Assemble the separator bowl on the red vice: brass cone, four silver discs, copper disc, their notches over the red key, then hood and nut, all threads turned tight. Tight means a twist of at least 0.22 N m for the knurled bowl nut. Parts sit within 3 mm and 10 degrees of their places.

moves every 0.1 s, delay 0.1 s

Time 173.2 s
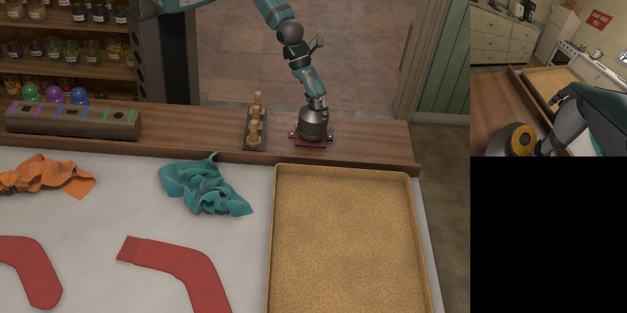C544 R560745555520598506531500405058t509495623i515592625m507543574e492661647

R501500508t510500500
R503500508500499500500t509503501
R504499507t508505501
R506499506500499500500t507505501
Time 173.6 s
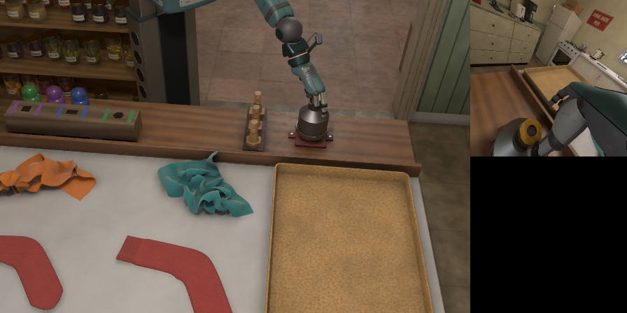C544 R560745559520598506532500405058t515495623i515592625m507543574e492659649

R508500505t506506501
R509500503500499500500t505506501
R509500501t503507501
R508500499500499500500t502508501
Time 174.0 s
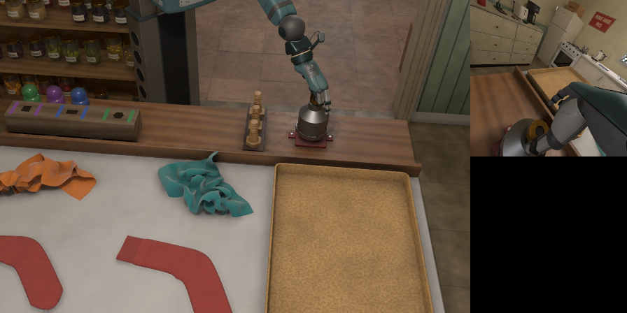C544 R563745561520598507534500406057t518496624i515592625m507543574e493659649

R508500498t500509501
R508500496
R507500494t498509500
R505500493500500500500t497509500
